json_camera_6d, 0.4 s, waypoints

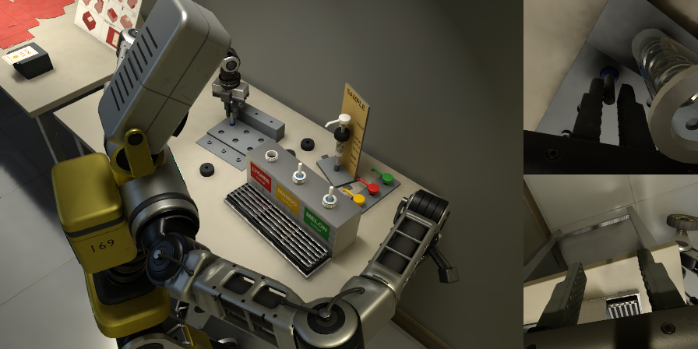R 275 208 938, 0 70 71, -76 47 -45, 50. L -100 -205 1597, 1 70 72, 93 25 -25, 15. Base. Camera 1062, 0 -70 -72
{"right": {"position": [0.275, 0.208, 0.938], "rotation": [0.651, 0.541, -0.532, -0.759, 0.467, -0.454], "gripper": 0.050}, "left": {"position": [-0.100, -0.205, 1.597], "rotation": [0.355, -0.673, 0.648, 0.935, 0.251, -0.251], "gripper": 0.015}, "base": [0.000, 0.000, 0.000]}

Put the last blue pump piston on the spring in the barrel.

{"right": {"position": [0.274, 0.207, 0.938], "rotation": [0.648, 0.541, -0.536, -0.761, 0.468, -0.449], "gripper": 0.050}, "left": {"position": [-0.100, -0.209, 1.592], "rotation": [0.342, -0.672, 0.657, 0.940, 0.245, -0.239], "gripper": 0.008}, "base": [0.000, 0.000, 0.000]}
